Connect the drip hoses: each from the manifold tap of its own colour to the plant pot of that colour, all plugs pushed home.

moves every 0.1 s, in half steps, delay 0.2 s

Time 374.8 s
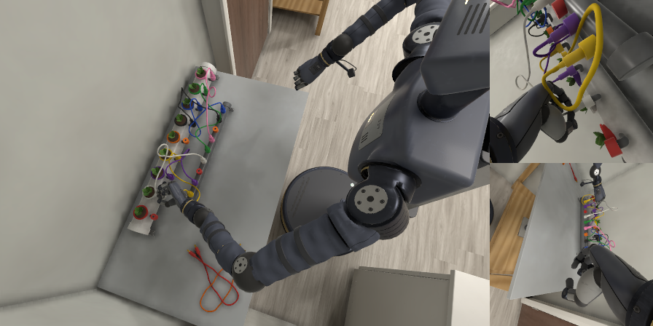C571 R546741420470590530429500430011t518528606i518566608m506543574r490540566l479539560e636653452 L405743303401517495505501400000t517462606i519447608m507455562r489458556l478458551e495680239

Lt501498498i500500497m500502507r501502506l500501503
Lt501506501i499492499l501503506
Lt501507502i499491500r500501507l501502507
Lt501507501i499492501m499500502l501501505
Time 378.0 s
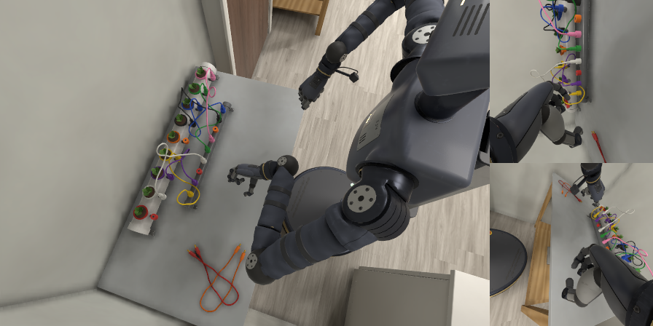C571 R554741395500600500429500430011t518528606i518566608m506543574r490540566l479539560e628657453 L482740309449565444574500433041t515492617i515415618m506456574r490460566l479461560e503696242

hold
B500500501
B500500508
B500500523
R498500498 L500500498 B500500540
B500500555
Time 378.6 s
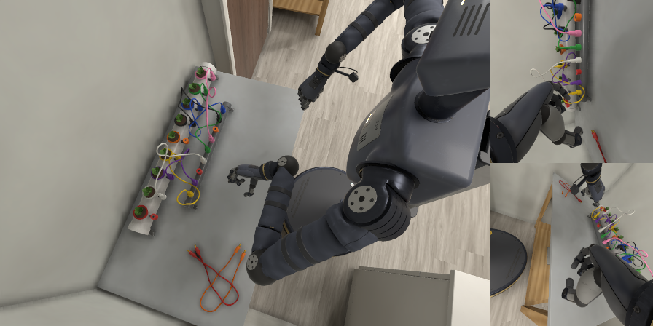C571 R552741394499600500431500428011t518528606i518566608m506543574r490540566l479539560e624657454 L482740305451565442576500435041t515492617i515415618m506456574r490460566l479461560e505696240

R498500496500498498500 B500500564
L500502496 B500500569
B500500570
R500498500 B500500567
